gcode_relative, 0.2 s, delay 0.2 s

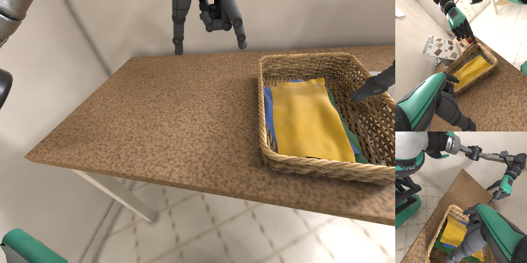R 443 -125 971, 7 0 -100, -4 100 -1, 72, tips 15 -12 123, 15 106 124, 6 44 75, -10 40 66, -21 39 60. L 537 139 982, 8 1 -100, -21 98 -1, 71, tips 15 12 123, 15 -106 123, 6 -43 75, -10 -41 66, -21 -39 60. Base. Head 22 28. Camera 242 34 1096, 59 33 -74, 35 -93 -14

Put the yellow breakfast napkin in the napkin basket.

T1 G91 G1 X-6.0 Y-1.0 Z4.8 A0.2 B-0.6 C-1.3 S72.3
T2 G91 G1 X-16.3 Y20.2 Z2.2 A0.2 B-0.7 C2.0 S71.3
